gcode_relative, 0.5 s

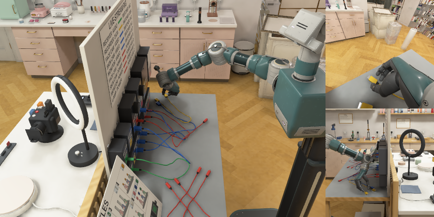R 533 -580 31, 29 -35 -89, -85 -52 -8, 20, tips 23 21 124, 21 62 126, 4 50 122, -10 40 66, -21 39 60. Base. Camera 576 896 972, 0 -81 -58, -100 3 -3

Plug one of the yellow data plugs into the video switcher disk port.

G91 G1 X-1.5 Y3.6 Z5.7 A-1.7 B-0.2 C-1.0 S10.9
M100 (thumb) -6.9 5.8 -0.2
M100 (index) -6.7 4.6 -0.7
M100 (middle) 2.6 -9.4 -39.8
